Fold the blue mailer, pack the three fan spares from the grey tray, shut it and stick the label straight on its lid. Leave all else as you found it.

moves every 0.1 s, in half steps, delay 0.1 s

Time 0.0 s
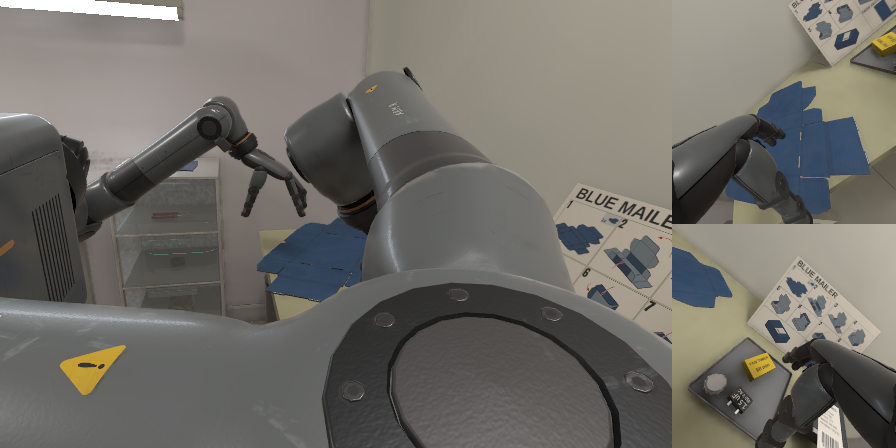C518 R520563364499600500597501524096t517487622i529606624m506607625r482607621e504523268 L466566466500600501403501475096t517513622i529394623m506393625r482393621e369568443

hold
R500494500 L500494500
R500480500e500482500 L500480500e500482500
R500464500e500464500 L500464500e500464500
R500452500e500454500 L499454498e500454500
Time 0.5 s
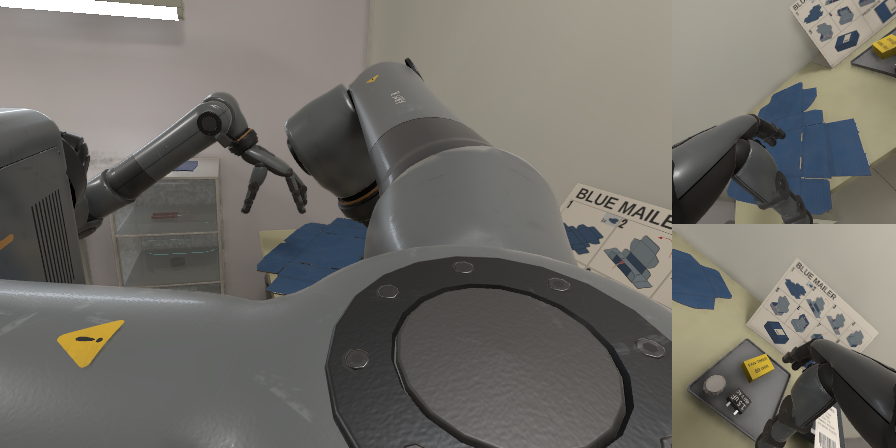C518 R520560364499600500597501524096t517487622i529606624m506607625r482607621e504521268 L466563466500600501403501475096t517513622i529394623m506393625r482393621e370566443

R499450498e500454500 L499452498e501454502
R500454500e500454500 L500452500e501456502
R500466500e500462500 L500464500e498462496
R500482500e500476500 L500482500e496474495
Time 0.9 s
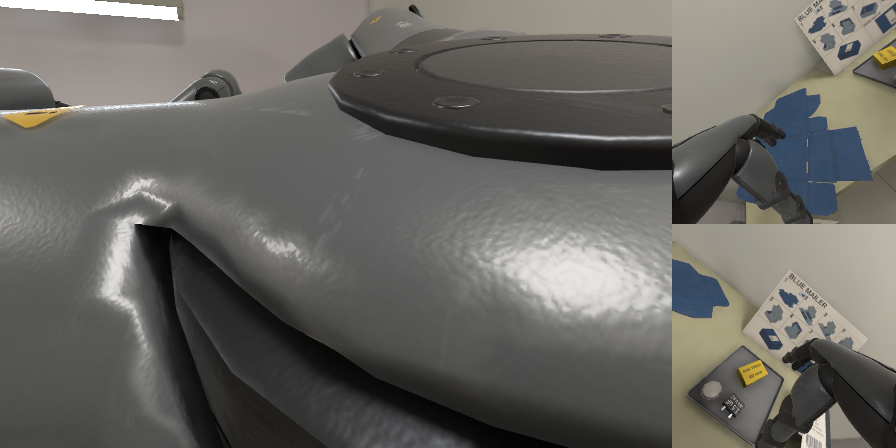C518 R520550364499600500597501524096t517487622i529606624m506607625r482607621e504511268 L466552466500600501403501475096t517513622i529394623m506393625r482393621e370556443

hold
hold
hold
hold
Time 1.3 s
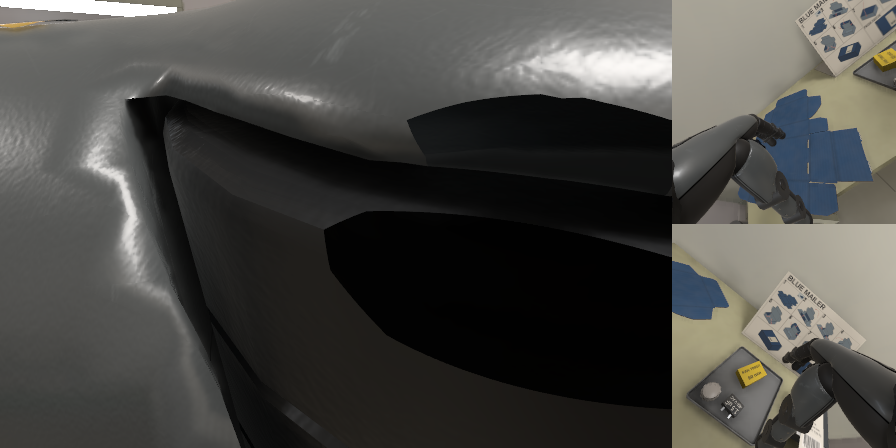C518 R520549364499600500597501524096t517487622i529606623m506607625r482607621e504508268 L466551466500600501403501475096t517513622i529394623m506393625r482393621e369553443

hold
B500500502
B500500508
B500500516
B500500524
